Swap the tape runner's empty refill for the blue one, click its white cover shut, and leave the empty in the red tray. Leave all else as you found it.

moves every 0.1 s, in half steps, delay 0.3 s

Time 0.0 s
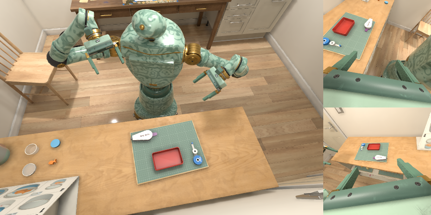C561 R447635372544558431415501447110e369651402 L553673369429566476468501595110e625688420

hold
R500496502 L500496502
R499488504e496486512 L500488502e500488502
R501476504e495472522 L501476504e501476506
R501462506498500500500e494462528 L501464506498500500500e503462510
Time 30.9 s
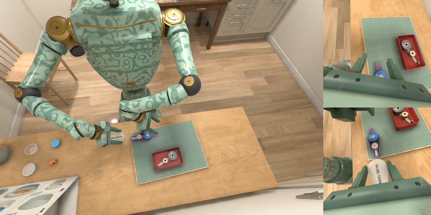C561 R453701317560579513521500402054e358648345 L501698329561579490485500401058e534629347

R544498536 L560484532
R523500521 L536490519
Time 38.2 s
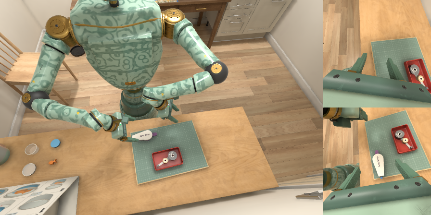C561 R472685319560579513522500402100e371644336 L525691341562578491486500401058e558621356

done
